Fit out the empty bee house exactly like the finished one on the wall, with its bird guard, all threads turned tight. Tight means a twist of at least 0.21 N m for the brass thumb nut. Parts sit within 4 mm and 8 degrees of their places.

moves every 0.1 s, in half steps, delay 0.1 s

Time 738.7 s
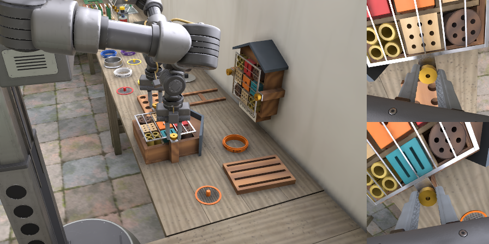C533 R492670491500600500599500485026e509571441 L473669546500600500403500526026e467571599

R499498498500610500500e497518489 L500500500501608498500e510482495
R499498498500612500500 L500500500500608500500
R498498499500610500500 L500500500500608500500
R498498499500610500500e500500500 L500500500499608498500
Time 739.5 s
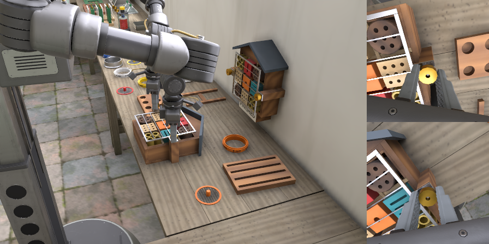C533 R492670491500600500479500402026e508575439 L473670546500600500528500596026e471564596

R498498499500608500500e501498496 L500500500498608499500
R498498499500610500500 L500500500500608500500e498502506
R500498500500612500500e501498498 L500500500500608500500
R500498500500612500500e502494501 L500500500498610499500e497502503
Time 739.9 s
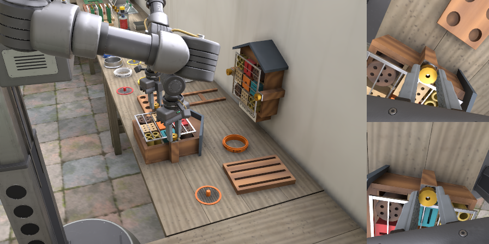C533 R492670491500600500415500448026e508576439 L473670546500600500588500547026e471563595

R500498500500610500500e502496501 L500500500500610500500e496506505
R500498500500610500500e502496501 L500500500500608500500
R500498500500610500500 L500500500500608500500
R500498500500610500500e500498500 L500500500500608500500
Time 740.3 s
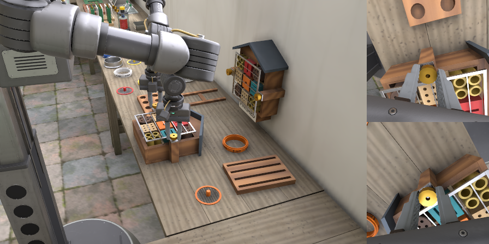C533 R492670491500600500403500526026e508576439 L473670546500600500595500469026e472563595

R500498500500612500500e500498500 L500500500500610500500
R500498500500586500500 L500500500500584500500
R500498500500544500500 L500500500500542500500
hold
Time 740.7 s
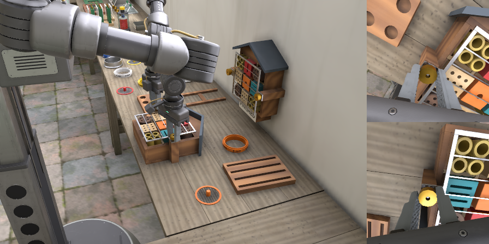C533 R492670491500600500442500582026e508577438 L473670546500600500555500416026e473560593

hold
R500498500500500500510 L500498500500500500510
hold
hold
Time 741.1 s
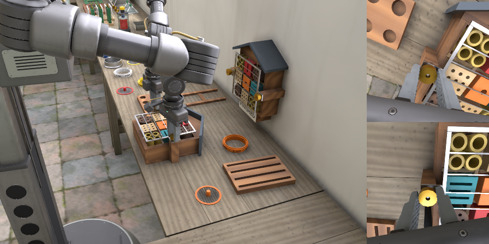C533 R492670491500600500443500582026e508577438 L473670546500600500554500416026e473560593

L498500499
R498498499500492500500 L498500499500492500500
R498500499500456500500e504484507 L500500500500456500500
R500500500500414500500 L500500500500416500500
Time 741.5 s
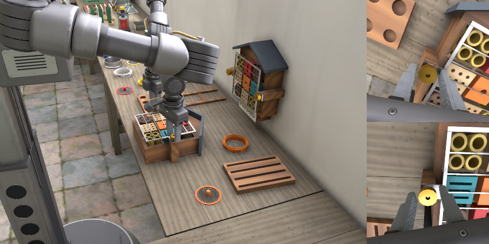C533 R492670491500600500439500579036e508575439 L473669546500600500559500419036e473561594

R500500500500396500500 L500500500500396500500
R500500500500392500500 L499500502500392500500
R500500500500390500500e504474514 L500500500500390500500e493514510
R500498500500390500500 L500500500500390500500
